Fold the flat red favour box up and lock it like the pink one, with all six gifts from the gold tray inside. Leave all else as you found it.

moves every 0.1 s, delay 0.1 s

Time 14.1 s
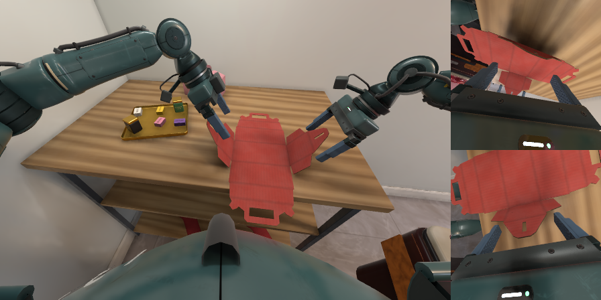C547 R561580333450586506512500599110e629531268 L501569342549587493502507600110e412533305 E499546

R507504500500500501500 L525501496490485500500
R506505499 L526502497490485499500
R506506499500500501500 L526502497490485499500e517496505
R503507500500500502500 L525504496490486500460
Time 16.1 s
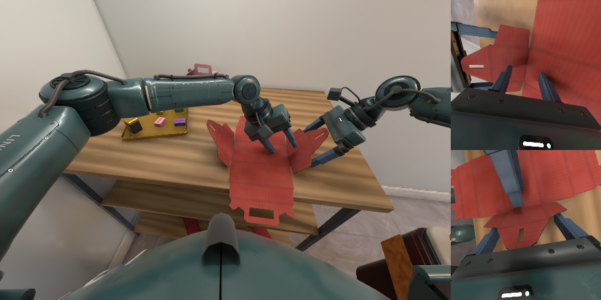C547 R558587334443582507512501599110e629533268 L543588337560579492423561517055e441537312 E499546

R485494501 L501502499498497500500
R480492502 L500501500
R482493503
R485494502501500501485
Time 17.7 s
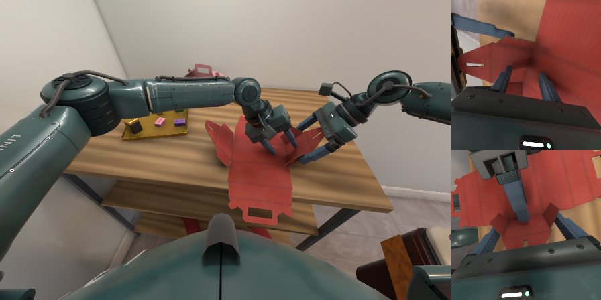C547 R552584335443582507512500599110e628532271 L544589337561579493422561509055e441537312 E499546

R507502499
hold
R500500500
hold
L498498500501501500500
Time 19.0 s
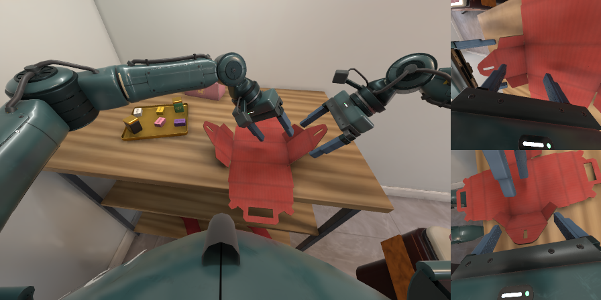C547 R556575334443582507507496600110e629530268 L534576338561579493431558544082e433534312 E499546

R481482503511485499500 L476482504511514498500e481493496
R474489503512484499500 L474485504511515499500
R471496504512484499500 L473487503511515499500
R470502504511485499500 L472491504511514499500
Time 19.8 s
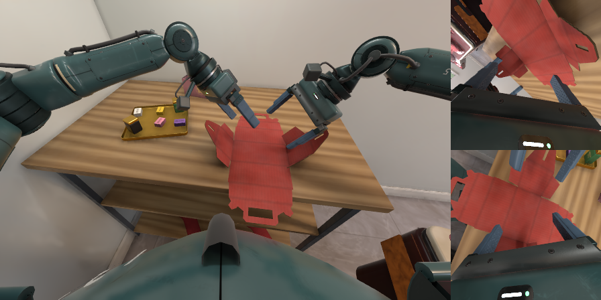C547 R534570337442581508462464585100e621527281 L510566341562578493463538585110e414534307 E499546

R473513504512485499460 L470501505511514499500
R475515504511485499500 L471505504511515499500e482507491
R476517504511484499500 L473510504511515499500e482507490
R477517503511484499500e493505510 L477517503511514498500e485511491
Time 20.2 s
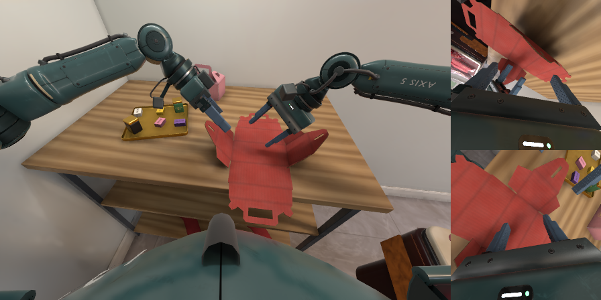C547 R524576339441580509445453569069e615528289 L499567342562578492481525595110e405537302 E499546

R479516503511485499500 L481523503511514498500e488515492
R482514503511485499500 L485525502511514499500
R485514502512485499500 L489526502512514499500
R488514501511485499500 L495525501509511499500
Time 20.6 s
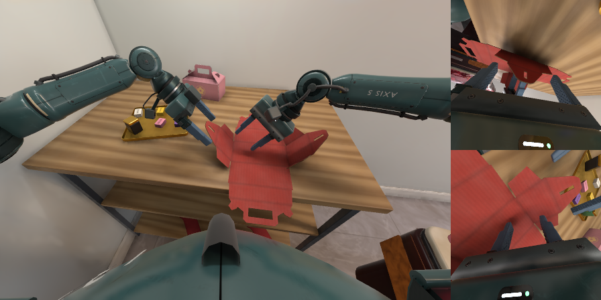C547 R514584340440580508430443542056e610530295 L489578343562578492505506600110e400543299 E499546

R490511501511485499500 L501521500504505499500
R493510501510486499500 L507516499
R495508501509489499500 L512510499
R497505501506493500500 L514505499
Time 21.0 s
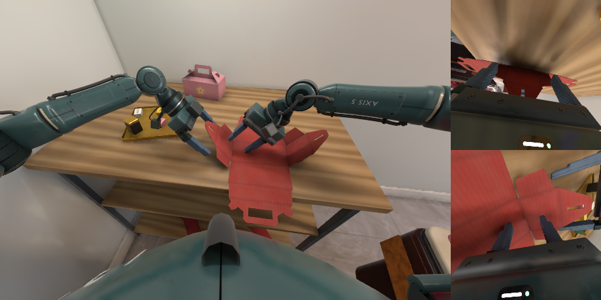C547 R509589340439579508422439516055e607534298 L490586343563577492513500599110e400549298 E499546

R498504500 L513503498
R499504501500499500500 L514500498
L518494498e511494508
L520492498e513493509
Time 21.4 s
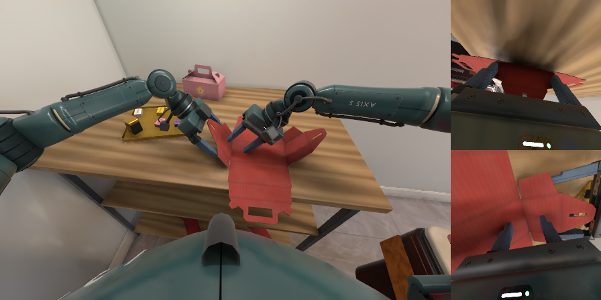C547 R509589340439579508422439510055e606535299 L497587342563578492512500599110e403550300 E499546

L517493498e511494507
L515494497500501500485
L515494497
L512495498500501499490
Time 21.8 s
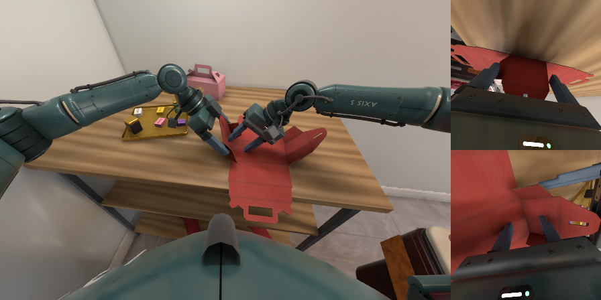C547 R509588341439579508422438510055e606535298 L503584342561579492512500599100e407547303 E499546

L507497499500500499491
L503499500500500499500
R499504500
L500500498500501499523
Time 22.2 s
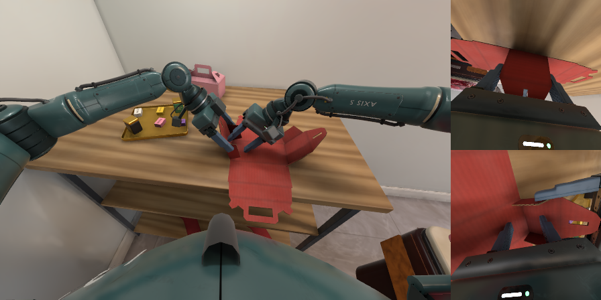C547 R509588340439579508422438509055e606535298 L505583342562578492512500599088e409546304 E499546

L498501498
L493503500
L488504502
L485505503
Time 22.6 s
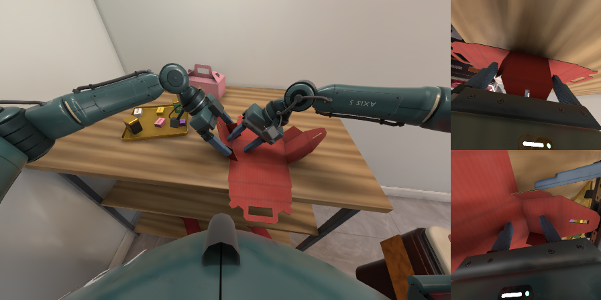C547 R509588341439579508422439509055e606535299 L504583341562578492513500599110e408547304 E499546

L483506503
L486505502
hold
hold
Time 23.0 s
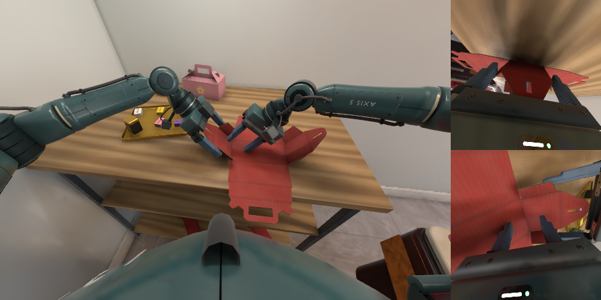C547 R509588340439579508422439509055e606535299 L498586342563578492513500599110e404548301 E499546

hold
hold
R506492499499501499500 L493494501
R514480498499501498500 L486488502500499500500
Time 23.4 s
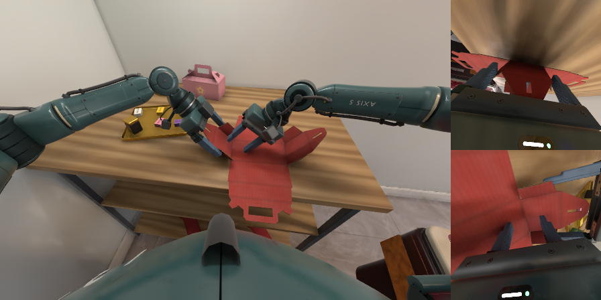C547 R509588340439579508422439509055e606535299 L497586342562578492513500599110e404548301 E499546

R522468497499500494500 L481483503499497502500
R527463496498500490500 L478481504498495503500
R530460496498500489500 L473480506498491506500e486481492
R533459496498500488540 L469481507497487508500e487477493
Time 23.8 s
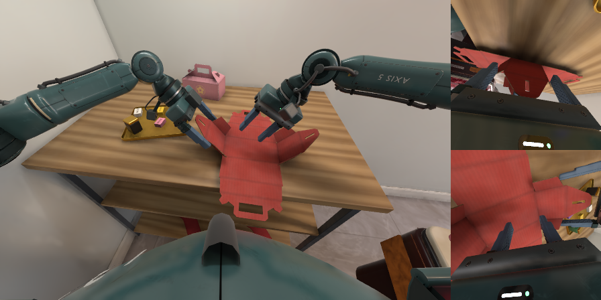C547 R519574339448585507415448511056e610528295 L488578344560580494507502600110e400545299 E499546

R540463499498500488540 L465483510495485509500
R545470505498501488540e506482488 L463489512495484510500
R549482511498501488533e505486490 L462495513496484510500
R552490515498500488500 L461498514496485509500
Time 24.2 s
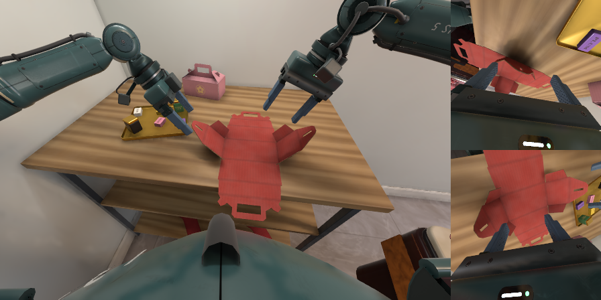C547 R537559340465593505407464512079e612519290 L473571348549587501483508598110e395536295 E499546

R553496517498500487500 L461500514496485509500
R552498518498500487500 L461501514496485510460
R547498516498500488500 L460501513496485510460
R541499514499500488500 L460501513496484510460
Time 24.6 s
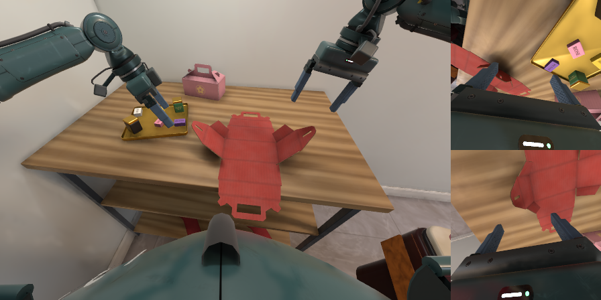C547 R557558347480598502403480513098e614517288 L457571353537593505463510592109e392533292 E499546

R533499511499500487500e494492503 L460501513495484510460
R525499509499500488500e493491504 L461501513495485509463e501491500
R514499505499500492500 L461501513496485509500e501491499
L461502512496485510500
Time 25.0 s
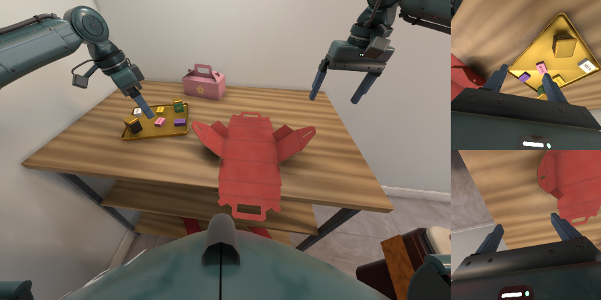C547 R573557352499600500401499513098e612515289 L437572359520598505438509578068e391530292 E499546

L465503510496485510500
L470505509496485510500
L476509507497487508500
L483511505498490507500
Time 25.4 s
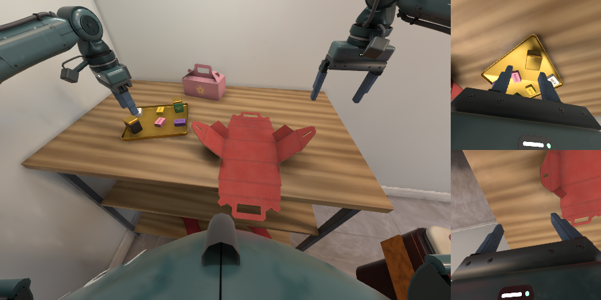C547 R573557352500600500401500513098e611515289 L423573364505600502421503562054e393528293 E499546

R500500500 L491508502498494504500
L498503501
hold
hold
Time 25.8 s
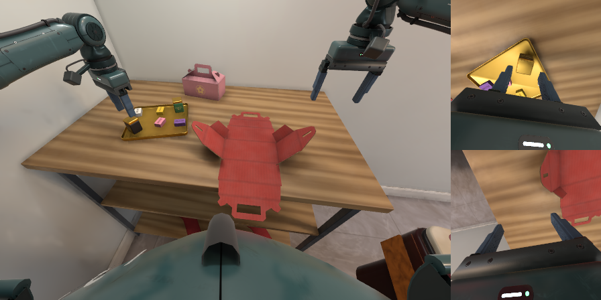C547 R573557352500600500401500513098e611515289 L419576365500600499417500556054e395528294 E499546

L501514499501499500500
L501528498500498500500
L500529498500498500500
L500522499e498506500
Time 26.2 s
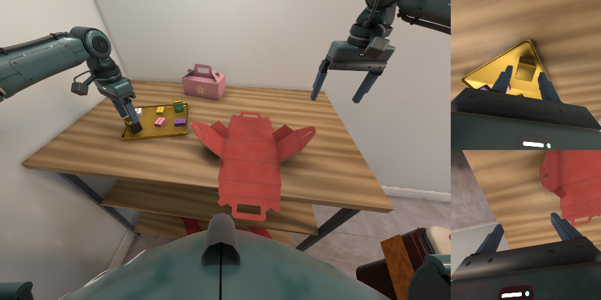C547 R573557352500600500401500513098e611515289 L420584364500600500416500554054e394531294 E499546

L500512500
hold
L500500500
L500500500500500500481
hold
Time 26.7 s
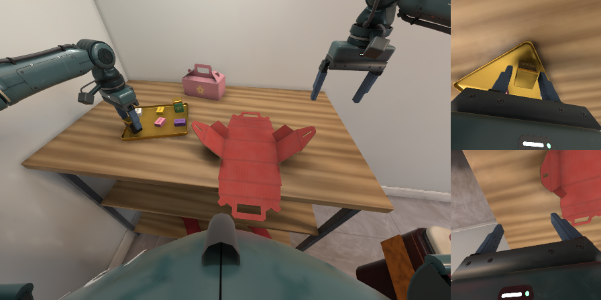C547 R573557352500600500401500513098e611515289 L420588364500600500416500554054e393533294 E499546

L500500500
hold
hold
hold
L500487500
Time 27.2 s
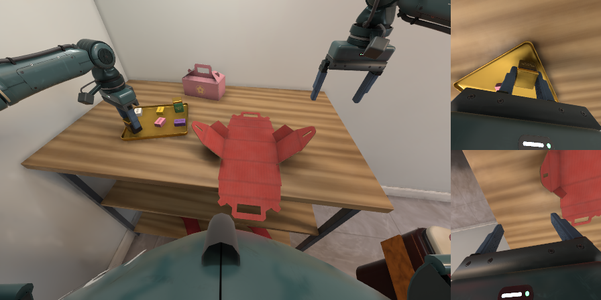C547 R573557352500600500401500513098e611515289 L420588364500600500416500554037e393533294 E499546

L500473500
L501462500500498500500
L502458499500496500500
L509455497500495500500
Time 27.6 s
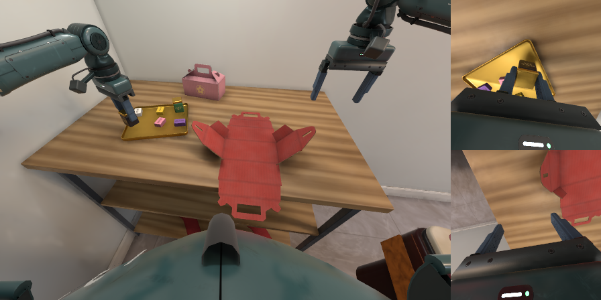C547 R573557352500600500401500513098e611515289 L420578364500600500415500553037e394529294 E499546

L519457494500495500500e509478502
L531469490500495500500
L541482487499495500500
L547492486499495500500
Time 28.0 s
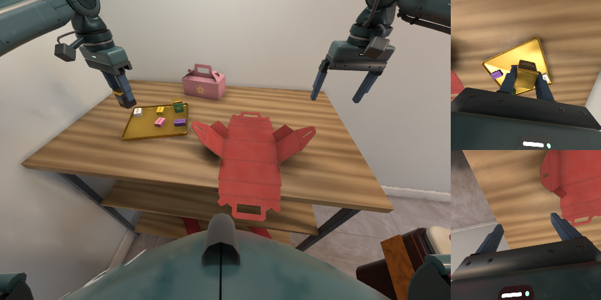C547 R573557352500600500401500513098e611515289 L428561361500600500411500546037e397521295 E499546

L549498486500495500500
L549500486500495500500e515495508
L549501485500495499500e518492509
L549500485500495499500
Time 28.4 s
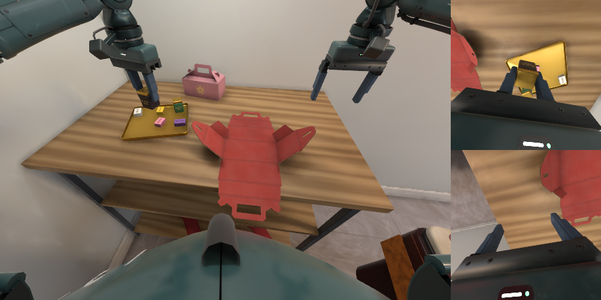C547 R573557352500600500401500513098e611515289 L449559356500600500408500539037e403519298 E499546

L549500485500495500500
L549500486500495500500
L549500486500495499500
L549500485500495499500e530495510
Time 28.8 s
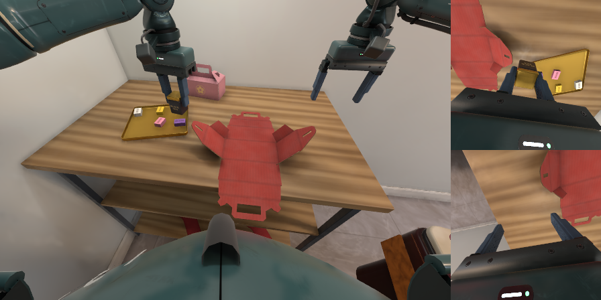C547 R573557352500600500401500513098e611515289 L468558350499600500405499533037e413517303 E499546

L549500485499495500500e533493508
L549500485500495500500e534494507
L549501486500495499500e536496506
L549502486500495499500e538497505
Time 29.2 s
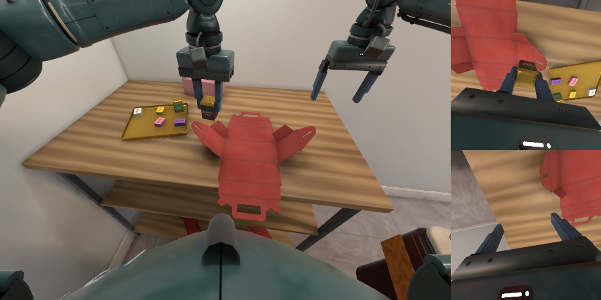C547 R573557352500600500401500513098e611515289 L492559343499600500403499524037e428514307 E499546

L547506486500495500500e538499503
L542517487500495500500
L533530490500495499500
L520540495500496499500
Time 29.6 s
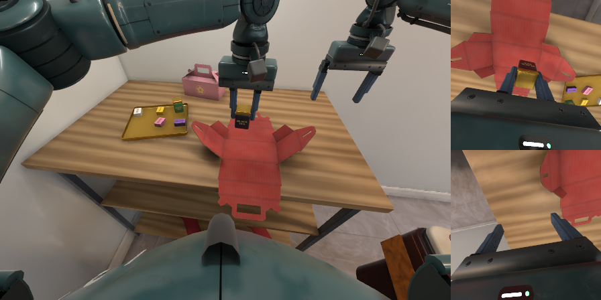C547 R573557352500600500401500513098e611515289 L513562337499600500401499516037e444514309 E499546

L509544498500497499500
L503541499500498500500e500518504
L500533500e500514503
L500525500e499511502
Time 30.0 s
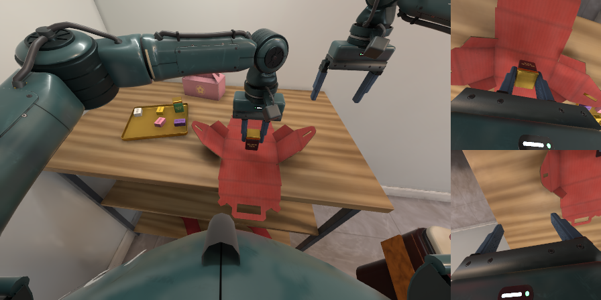C547 R573557352500600500401500513098e611515289 L518578336500600500401500512037e448523311 E499546

L499518500
L500509500
hold
L500501501
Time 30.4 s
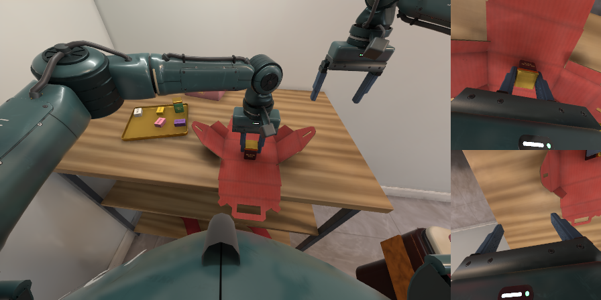C547 R573558352500600500401500513098e611515289 L518589335500600500401500511037e448527312 E499546

hold
L500500500
hold
hold
hold
L500500500500500500509
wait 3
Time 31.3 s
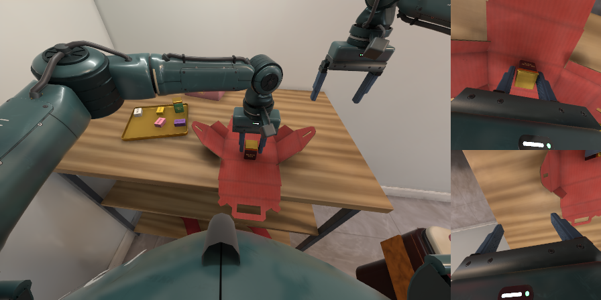C547 R573558352500600500401500513098e611515289 L518589335500600500401500511046e448527311 E499546

L500499500
L499490501
L498478502
L493470506
L486466513
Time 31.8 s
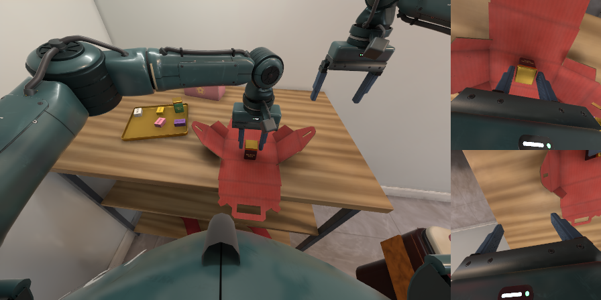C547 R573558352500600500401500513098e611515289 L518586336500600500401500511046e447525311 E499546

L476472522502497500500
L468483530504494500507
L463493535506493500500e477493498
L462498536506493501500
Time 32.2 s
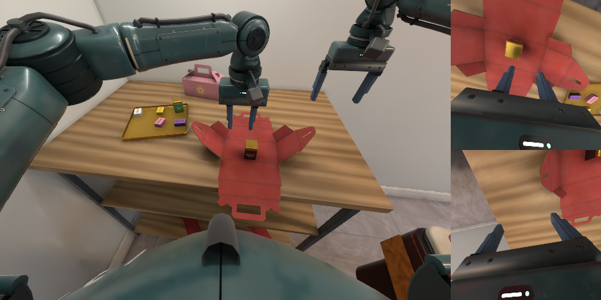C547 R573558352500600500401500513098e611515289 L508572345500600503400500507049e441520310 E499546

L462499536506493501500
L462500536506493501500
L462500536507493501500
L462500537507493501500
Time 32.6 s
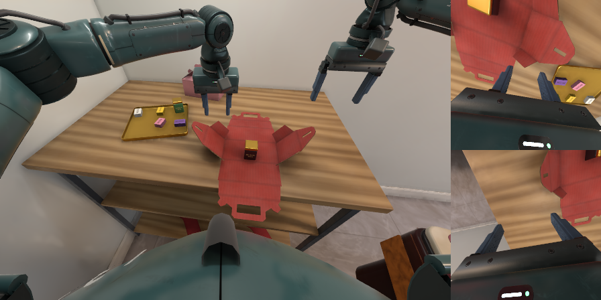C547 R573558352500600500401500513098e611515289 L493572359498599511400499497053e432520309 E499546

L462500537506493500500
L462500536506493500500e491501498
L461500536507493501500e494500499
L462499536507493501500
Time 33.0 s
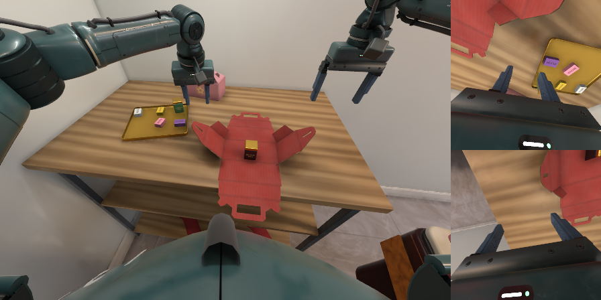C547 R573558352500600500401500513098e611515289 L474572376496598521401499485053e427521309 E499546

L463500534506493501500
L466502532506493501500
L472507526505494501500
L479511520504496500500
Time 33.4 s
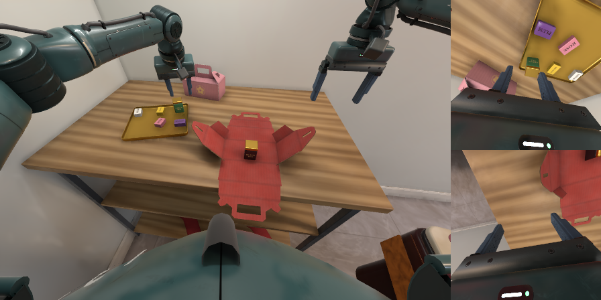C547 R573558352500600500401500513098e611515289 L457572391492595529403499474053e427524309 E499546

L489509512503498500500
L496503504
L500500500
hold
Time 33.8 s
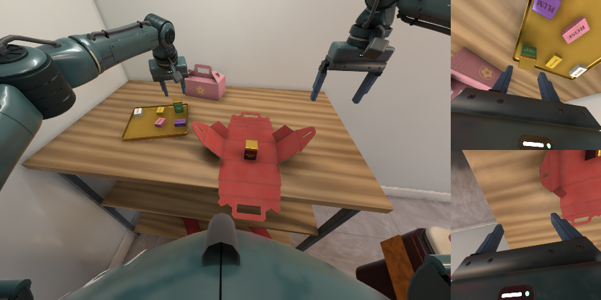C547 R573558352500600500401500513098e611515289 L452575397490594533404500471053e428527310 E499546

L500501500
L500508501
L500517502500499500500
L500521502
